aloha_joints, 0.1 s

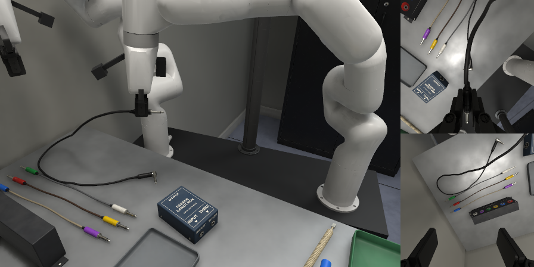R joints 61 -30 -52 90 -24 108 -143, 420 -449 355, 0 0 -100, 52 85 0, 89. L joints 54 18 14 75 -5 81 9, 309 -201 246, 6 -9 -99, -86 -52 0, 13. Camera 828 165 557, -78 -32 -54, -37 93 0
[0.946, 0.314, 0.246, 1.308, -0.093, 1.420, 0.157, 0.14, 1.070, -0.522, -0.905, 1.564, -0.425, 1.890, -2.499, 1.00]

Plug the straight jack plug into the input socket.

[0.911, 0.280, 0.201, 1.236, -0.100, 1.468, 0.276, 0.00, 1.070, -0.522, -0.905, 1.564, -0.425, 1.890, -2.499, 1.00]
